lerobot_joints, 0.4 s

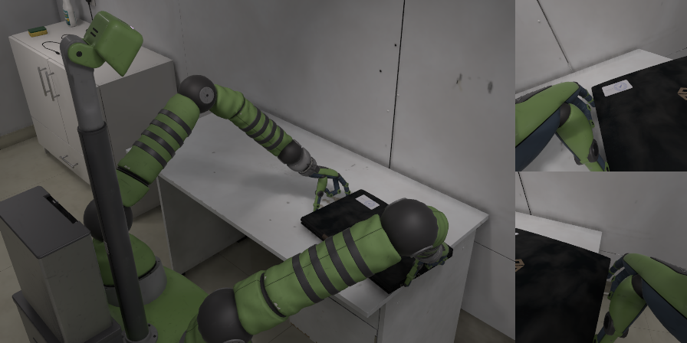R joints 30 43 23 105 54 -13 -67, 707 -277 28, 7 30 -95, 98 -18 1, 83, tips 1 -25 140, 7 113 142, 6 33 81. L joints -6 52 -6 90 67 5 -68, 761 99 28, -2 -31 -95, -99 11 -1, 84, tips 1 25 140, 6 -113 142, 6 -34 81. Torso joints 402. Camera -407 -913 1158, 54 64 -54, 74 -67 -5
{"right_j1.pos": 29.6, "right_j2.pos": 42.8, "right_j3.pos": 22.8, "right_j4.pos": 105.0, "right_j5.pos": 53.7, "right_j6.pos": -13.3, "right_j7.pos": -66.7, "right_grip.pos": 71, "right_thumb_x.pos": 1.4, "right_thumb_y.pos": -25.1, "right_thumb_z.pos": 140.2, "right_index_x.pos": 6.6, "right_index_y.pos": 113.4, "right_index_z.pos": 142.1, "right_middle_x.pos": 6.3, "right_middle_y.pos": 33.4, "right_middle_z.pos": 81.2, "left_j1.pos": -6.2, "left_j2.pos": 52.2, "left_j3.pos": -5.8, "left_j4.pos": 90.2, "left_j5.pos": 66.5, "left_j6.pos": 4.6, "left_j7.pos": -67.8, "left_grip.pos": 71, "left_thumb_x.pos": 1.4, "left_thumb_y.pos": 25.1, "left_thumb_z.pos": 140.2, "left_index_x.pos": 6.5, "left_index_y.pos": -113.4, "left_index_z.pos": 142.1, "left_middle_x.pos": 6.4, "left_middle_y.pos": -33.7, "left_middle_z.pos": 81.0, "t1.pos": 401.8}

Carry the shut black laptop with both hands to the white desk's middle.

{"right_j1.pos": 27.7, "right_j2.pos": 41.1, "right_j3.pos": 23.4, "right_j4.pos": 105.7, "right_j5.pos": 57.8, "right_j6.pos": -12.0, "right_j7.pos": -68.7, "right_grip.pos": 68, "right_thumb_x.pos": 26.2, "right_thumb_y.pos": -24.5, "right_thumb_z.pos": 142.0, "right_index_x.pos": 26.3, "right_index_y.pos": 107.0, "right_index_z.pos": 145.1, "right_middle_x.pos": 6.3, "right_middle_y.pos": 33.3, "right_middle_z.pos": 81.1, "left_j1.pos": -10.2, "left_j2.pos": 50.8, "left_j3.pos": -8.4, "left_j4.pos": 90.7, "left_j5.pos": 66.2, "left_j6.pos": 7.7, "left_j7.pos": -64.5, "left_grip.pos": 68, "left_thumb_x.pos": 26.4, "left_thumb_y.pos": 25.0, "left_thumb_z.pos": 142.3, "left_index_x.pos": 24.9, "left_index_y.pos": -106.7, "left_index_z.pos": 145.1, "left_middle_x.pos": 6.4, "left_middle_y.pos": -33.7, "left_middle_z.pos": 80.8, "t1.pos": 403.4}
